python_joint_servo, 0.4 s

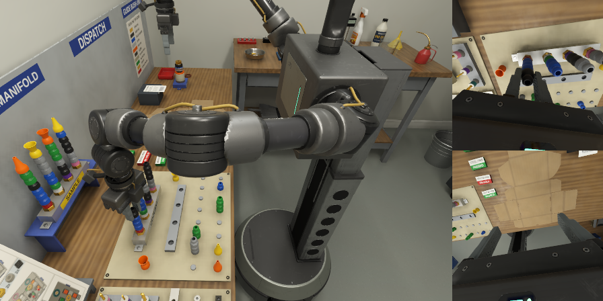R joints 141 20 -136 80 -78 50 136, 556 -287 395, 0 0 -100, 0 -100 0, 110. L joints 106 28 -120 77 -72 18 -64, 611 300 130, 0 0 -100, -38 -92 0, 24. Torso joints 755. Base. Camera 379 734 726, -4 -76 -65, -100 4 2
right.servo_j([2.465, 0.350, -2.369, 1.404, -1.358, 0.873, 2.373])
right.gripper.move(0.110)
left.servo_j([1.848, 0.486, -2.087, 1.344, -1.253, 0.323, -1.119])
left.gripper.move(0.024)
torso.move(0.755)
base.move(0.000, 0.000, 0.000)

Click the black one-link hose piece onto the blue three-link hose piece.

right.servo_j([2.454, 0.334, -2.380, 1.378, -1.358, 0.883, 2.359])
left.servo_j([1.809, 0.478, -2.095, 1.314, -1.226, 0.310, -1.133])
left.gripper.move(0.014)
